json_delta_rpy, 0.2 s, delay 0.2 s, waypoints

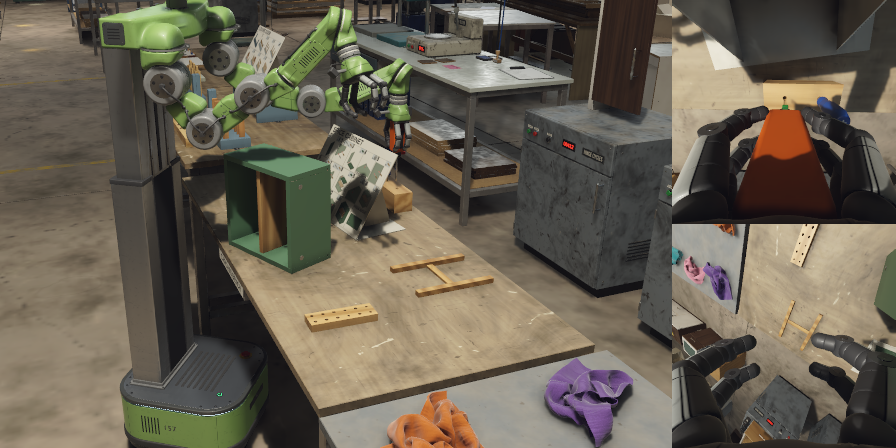R 656 -172 479, 41 -25 -88, -75 45 -48, 56, tips 18 -36 136, 18 37 136, -18 36 136, -18 -36 136. L 647 360 228, 0 -1 -100, -57 82 -1, 34, tips 19 26 146, 18 -24 146, -18 -25 146, -18 26 146. Base. Camera 1053 -2130 988, -22 90 -39, 97 24 0

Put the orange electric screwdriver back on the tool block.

{"right": {"position": {"x": -0.4, "y": -0.4, "z": 0.2}, "rotation": {"roll": 0.1, "pitch": 0.0, "yaw": 0.0}, "grip": 0.44, "thumb": {"thumb_x": 0.0, "thumb_y": 0.1, "thumb_z": 0.0}, "index": {"index_x": 0.0, "index_y": 0.2, "index_z": 0.1}, "middle": {"middle_x": 0.0, "middle_y": 0.5, "middle_z": 0.5}, "ring": {"ring_x": 0.0, "ring_y": 0.3, "ring_z": -0.1}}, "left": {"position": {"x": 0.1, "y": 3.1, "z": -1.8}, "rotation": {"roll": -0.5, "pitch": 0.3, "yaw": 1.7}, "grip": 0.15, "thumb": {"thumb_x": 0.1, "thumb_y": -31.3, "thumb_z": -13.8}, "index": {"index_x": 3.0, "index_y": 42.8, "index_z": -22.9}, "middle": {"middle_x": 2.0, "middle_y": 42.9, "middle_z": -23.0}, "ring": {"ring_x": 2.0, "ring_y": -44.1, "ring_z": -25.0}}, "base": {"forward": -0.3, "left": 0.2, "turn_left": 0.0}}
